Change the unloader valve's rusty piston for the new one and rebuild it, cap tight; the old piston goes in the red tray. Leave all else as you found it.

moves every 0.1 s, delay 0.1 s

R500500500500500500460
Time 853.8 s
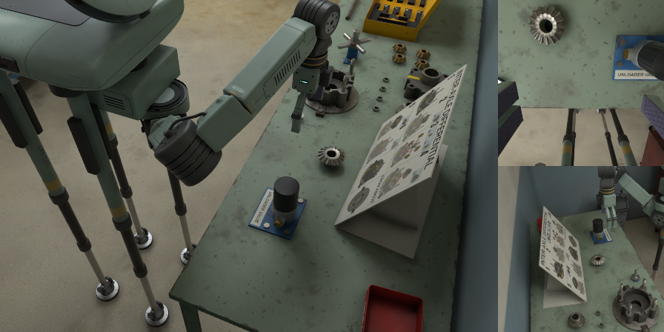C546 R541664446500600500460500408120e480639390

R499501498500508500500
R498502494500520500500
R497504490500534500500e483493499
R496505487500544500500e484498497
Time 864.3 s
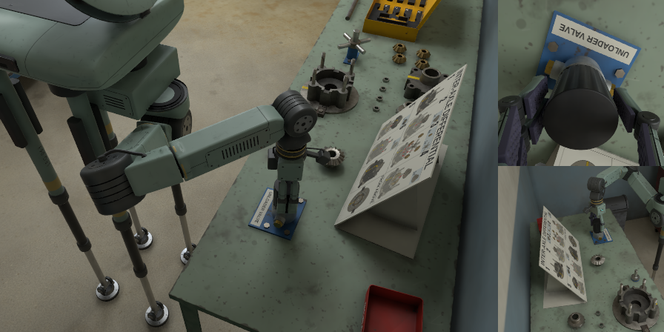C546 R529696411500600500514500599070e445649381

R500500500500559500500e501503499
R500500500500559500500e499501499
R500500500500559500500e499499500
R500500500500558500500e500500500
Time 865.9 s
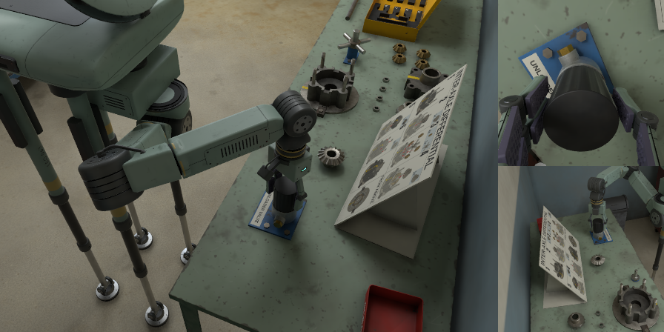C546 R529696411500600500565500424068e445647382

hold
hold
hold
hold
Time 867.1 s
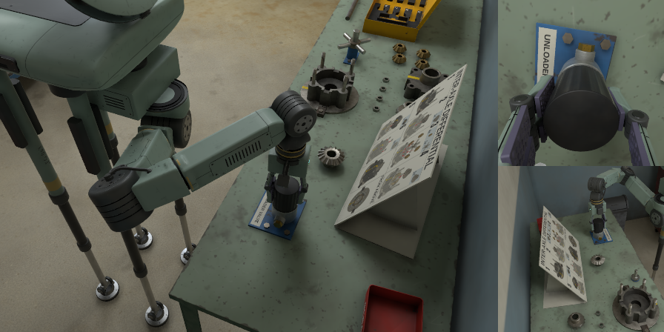C546 R529696411500600500599500485056e449657377

R501499500500441500500e503501500
R501499500500442500500e501500500
R501499500499442500500e499496501
R501499500499441500500e500499500
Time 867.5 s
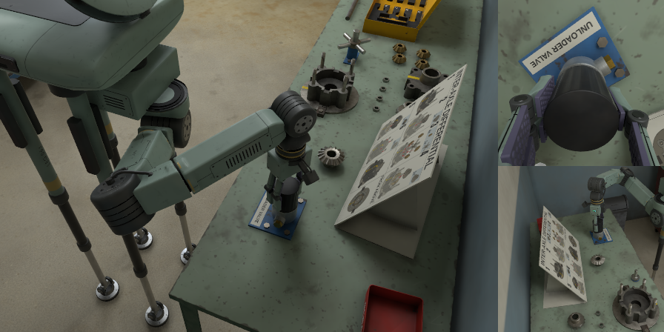C546 R529696411500600500578500563056e449659377

R501499500499441500500e501500500
R501499500499441500500e499499500
R501499500499441500500e499496501
R501499500499441500500e499496501
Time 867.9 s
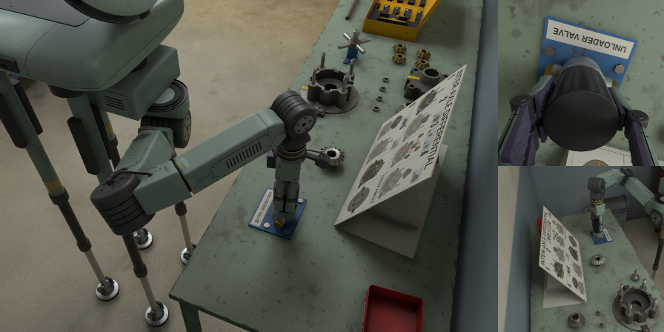C546 R529696411500600501506499600056e449658377

R501498500499441500500e499496501
R501498500499440499500e502501500
R501498500499442499500e500500500
R501498500499441499500e499495502
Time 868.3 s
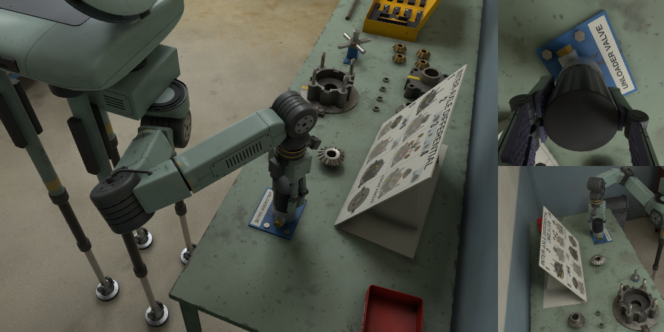C546 R529696411500600501430499572056e449658377

R501498500499441499500e499497501
R501498500499442499500e499498501
R500498500500440499500e500503499
R500498500500440499500e500500500
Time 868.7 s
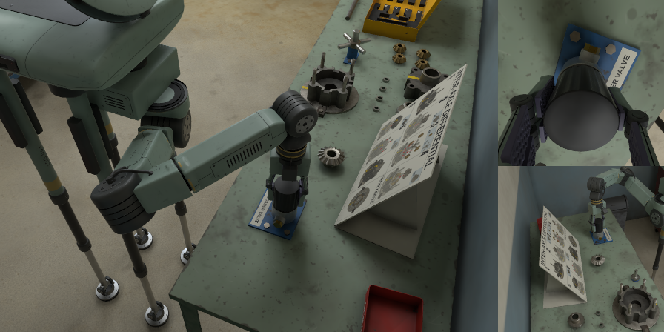C546 R529696411499600500400499498056e449658377

R500498500500440499500e497497501
R500498500500441499500e499499501
R500498500500441499500e500501500
R500498500500441499500e502506498
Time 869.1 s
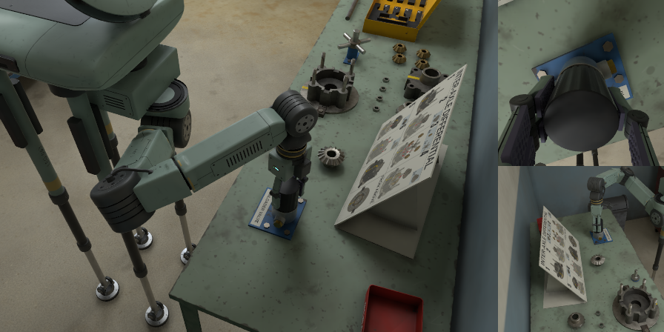C546 R529695411499600500434500425056e449657377

R500497500500442499500e503504499
R500497500500445499500
R500497500500464499500e504509497
R500497500500485500500
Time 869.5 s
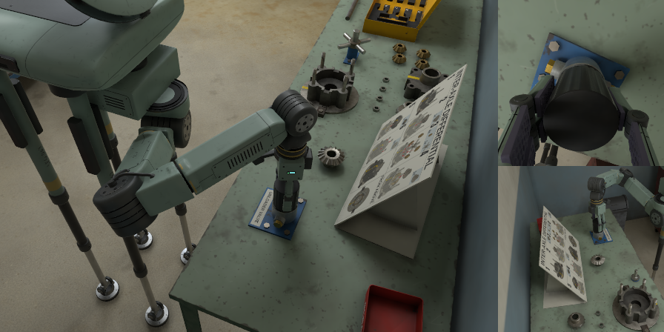C546 R529695411500600500509500400056e450660376

hold
hold
R500498500500500500514
hold
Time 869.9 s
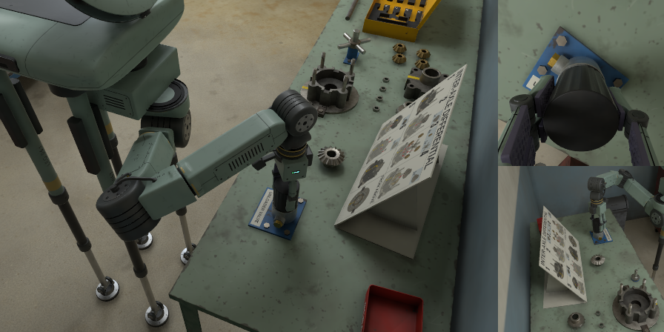C546 R529695411500600500522500402056e451662376

hold
hold
R500500500
hold
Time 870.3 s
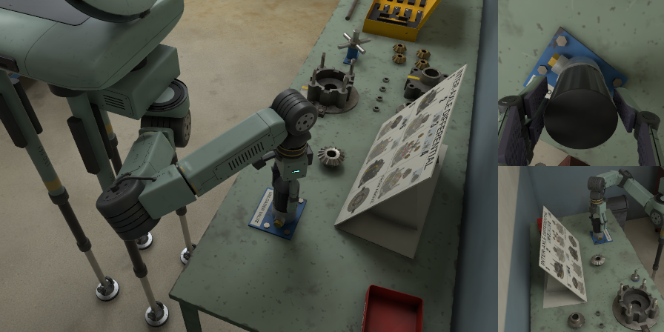C546 R529695411500600500522500402070e451661376

R500500500500504500500
R500500500500523500500
R500500500500544500500
R500500500500556499500e485471512
R500501500500560499500
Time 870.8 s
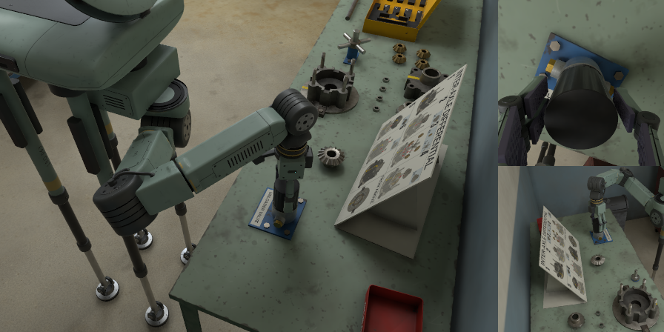C546 R529695411500600500493500400070e450658377

R499500500501559500500e492483508
R500500500501558500500e496491504
R500500500501558499500e497498501
R500500500500558500500e500502499
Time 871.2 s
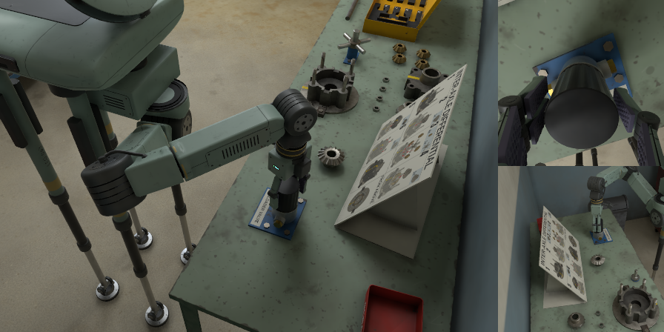C546 R529695411500600500420500439070e446649381

R500500500500559500500e502506497
R500501500500559500500e500499500
R500500500500559500500e499499500
R500500500500559500500e500501499
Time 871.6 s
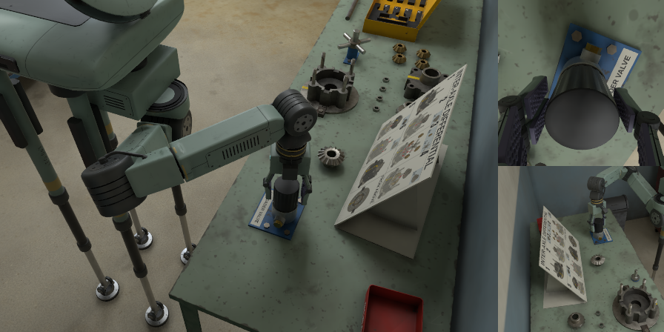C546 R529695411500600500401500517070e446649381

R500501500500559500500e499499501
R500500500500560500500e499498501
R500499500500558500500e500502499
R500500500500558499500e500502499
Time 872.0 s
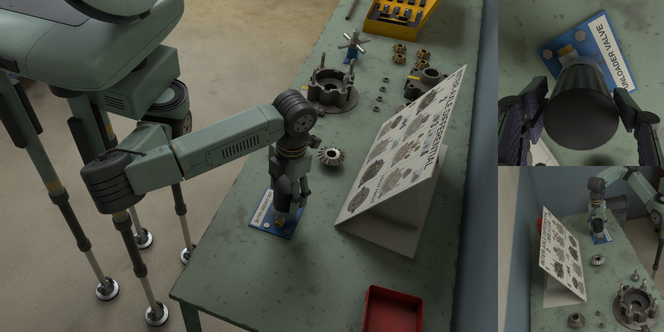C546 R529695411500600500447500585070e446649381

R500501500500558499500e499502499
R500500500500559500500e499499500
R500500500501559500500e500500500
R500500500501558500500e499500500
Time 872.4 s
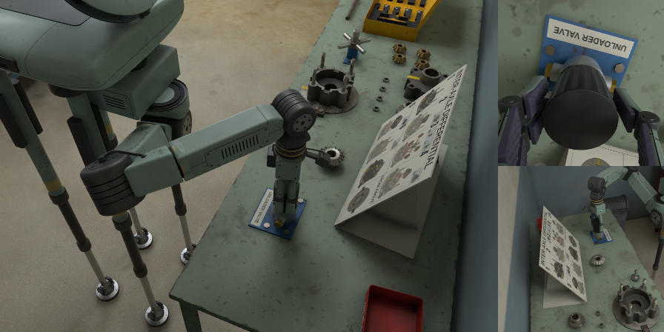C546 R529695411500600500527500596070e446649381

R500500500500560500500e499500500
R500500500500558500500e500499501
R500501500500558500500e500500500
R500501500500559500500e501503498
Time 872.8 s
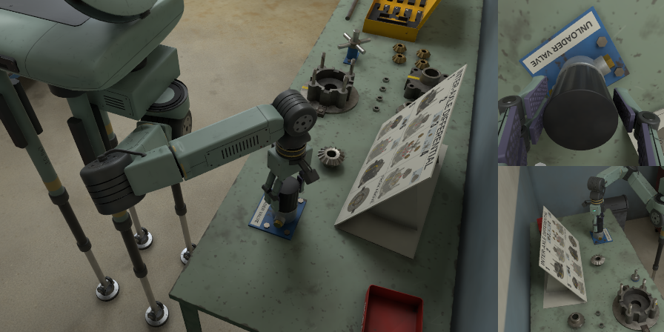C546 R529695411500600500589500545070e445649381

R500500500500559500500e500499500
R500500500500559500500e499497501
R500500500500558500500e499497501
R500501500500555500500e498497502
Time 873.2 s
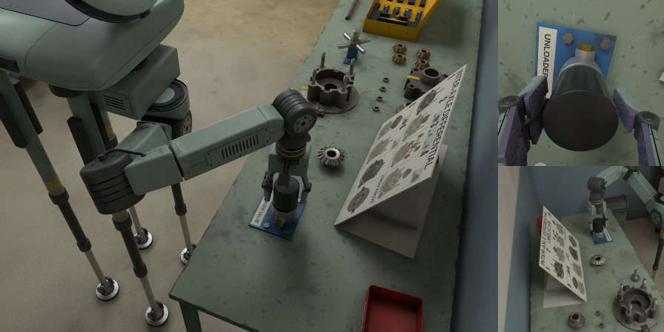C546 R529695411500600500594500465070e445649381

R500500500500535500500
R500500500500515500500
hold
R500500500500500500474
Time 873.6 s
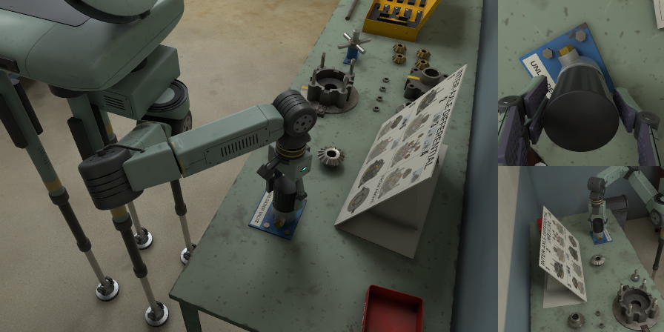C546 R529695411500600500563500423070e445647382

hold
hold
hold
hold
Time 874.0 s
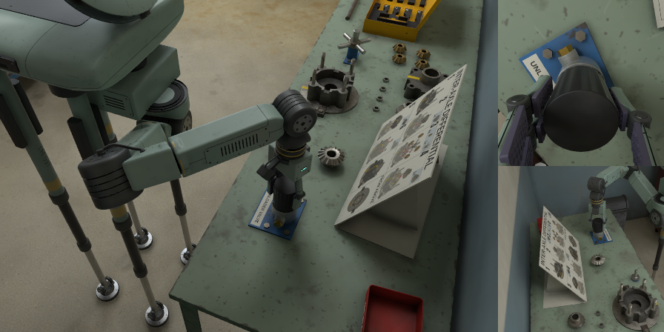C546 R529695411500600500563500422057e445647382

hold
hold
hold
hold
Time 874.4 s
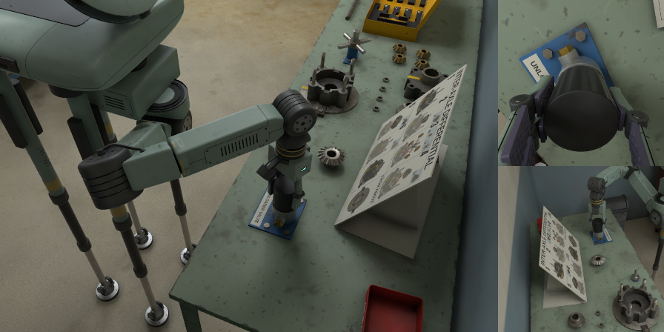C546 R529695411500600500563500422056e445647382

hold
R500500500500477500500
R500500500500454500500e509526487
R500500500500442500500
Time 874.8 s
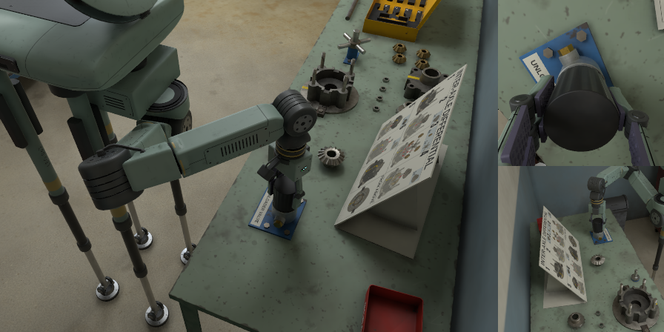C546 R529695411500600500571500430056e445648382

R500500500500440500500e509522490
R500500500500441500500e506513495
R501500500500442500500e502503499
R501499500500441500500e502503499
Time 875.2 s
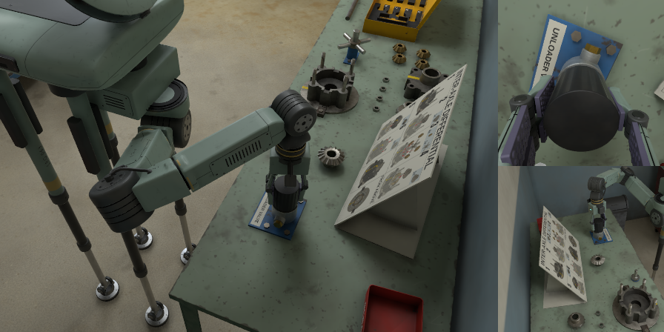C546 R529695411500600500600500504056e449658377

R501499500500441500500e501500500
R501499500500442500500e500495502
R501499500499442500500e500497501
R501499500499441500500e501500500
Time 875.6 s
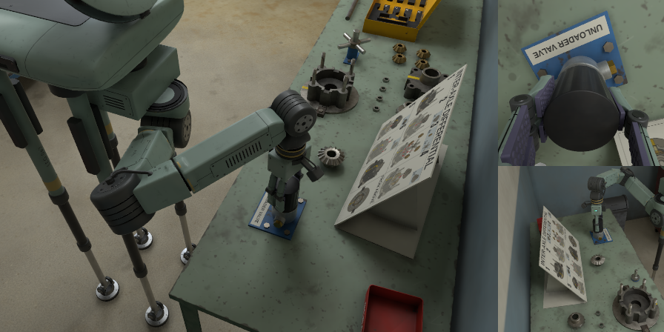C546 R529695411500600500564500577056e449658377

R501499500499440500500e501500500
R501499500499441500500e501497501
R501499500499441500500e500496501
R501499500499441500500e500497501
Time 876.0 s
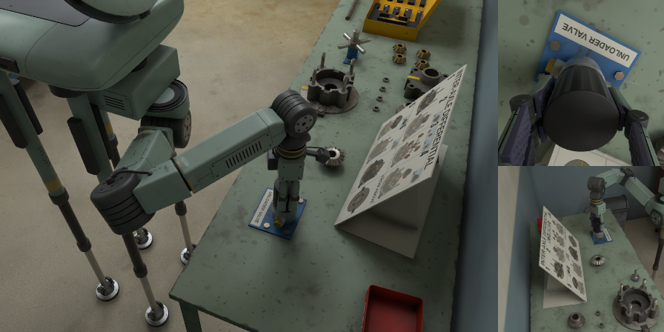C546 R529695411500600501498499600056e449658377

R501499500499442500500e502502499
R501499500499441499500e500500500
R501498500499441499500e498495502
R501498500499441499500e499498501
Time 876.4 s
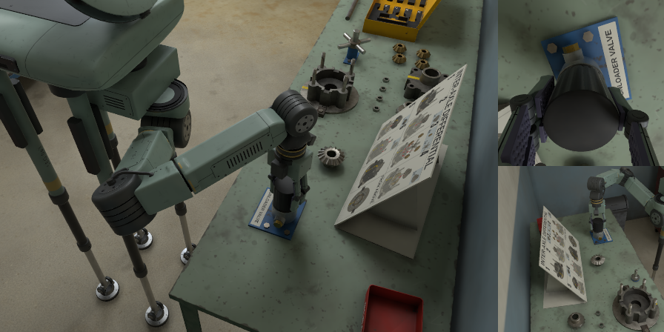C546 R529695411500600500424499565056e449658377

R501498500500441499500e499499500
R500498500500441499500e498497501
R500498500500442499500e499500500
R500498500500441499500e499499501
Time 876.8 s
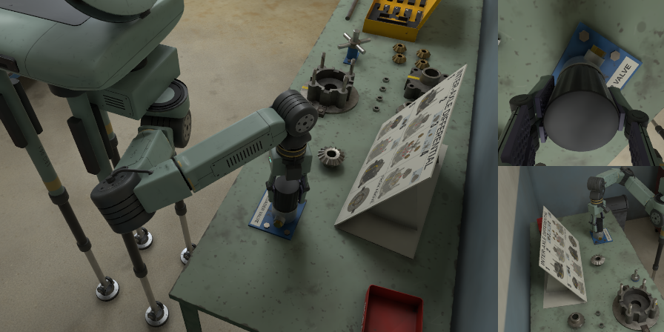C546 R529695411499600500403500478056e449657377

R500498500500440499500e500503499
R500498500500440499500e500503499
R500498500500441499500e500501500
R500498500500441499500e501503499
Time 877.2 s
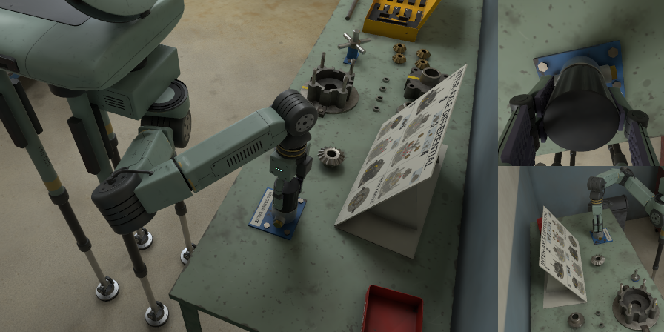C546 R529695411500600500451500413056e449658377

R500498500500445500500
R500498500500464500500
hold
hold
